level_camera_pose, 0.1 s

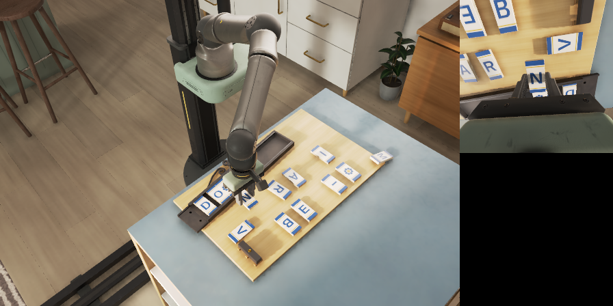R -29 1023 732, 0 100 0, -78 0 -63, 35. Base. Camera 1091, -5 75 66, 100 7 0
R493756433500600500422500437035 B500500500

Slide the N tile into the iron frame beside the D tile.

R481755430500600500425500434025
